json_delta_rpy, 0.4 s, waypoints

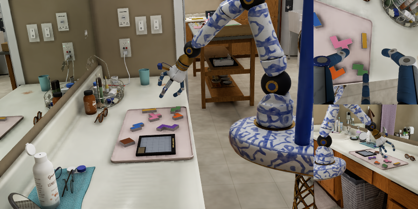R 561 -36 118, 59 -4 -81, 6 -99 10, 87, tips 0 -52 146, 44 26 147, -44 26 147. Base. Camera -143 1350 591, 45 -83 -33, -89 -46 -7

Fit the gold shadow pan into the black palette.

{"arm": {"position": {"x": 8.4, "y": 0.0, "z": -6.8}, "rotation": {"roll": 0.2, "pitch": 4.0, "yaw": 0.0}, "grip": 0.50, "thumb": {"thumb_x": 0.0, "thumb_y": 9.6, "thumb_z": 0.0}, "index": {"index_x": -7.9, "index_y": -4.9, "index_z": -0.1}, "middle": {"middle_x": 7.7, "middle_y": -4.9, "middle_z": 0.0}}}
